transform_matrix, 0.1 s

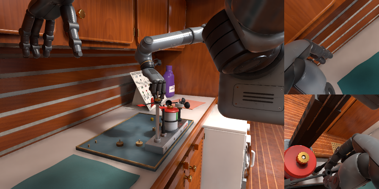R 429 -163 198, 1 0 -100, -86 52 -1, 1, tips 16 34 123, 25 58 125, 6 45 64, -13 42 57. L 429 334 397, 0 0 -100, -100 0 0, 96, tips 17 13 122, 29 -106 123, 6 -107 125, -18 -107 121. Base. Camera 47 630 390, 49 -85 -20, -87 -50 -1
right matrix: -0.518 -0.856 0.010 0.429 -0.856 0.518 0.003 -0.163 -0.008 -0.007 -1.000 0.198; gripper: 0.001; thumb: 0.016 0.034 0.123; index: 0.025 0.058 0.125; middle: 0.006 0.045 0.064; ring: -0.013 0.042 0.057
left matrix: -0.001 -1.000 0.003 0.429 -1.000 0.001 -0.004 0.334 0.004 -0.003 -1.000 0.397; gripper: 0.096; thumb: 0.017 0.013 0.122; index: 0.029 -0.106 0.123; middle: 0.006 -0.107 0.125; ring: -0.018 -0.107 0.121
base: 0.000 0.000 0.000

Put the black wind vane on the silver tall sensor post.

right matrix: -0.510 -0.860 0.007 0.409 -0.860 0.510 -0.005 -0.154 0.001 -0.009 -1.000 0.244; thumb: 0.019 0.047 0.119; index: 0.024 0.046 0.120; ring: -0.013 0.041 0.057
left matrix: -0.001 -1.000 0.005 0.429 -1.000 0.001 -0.003 0.335 0.003 -0.005 -1.000 0.398
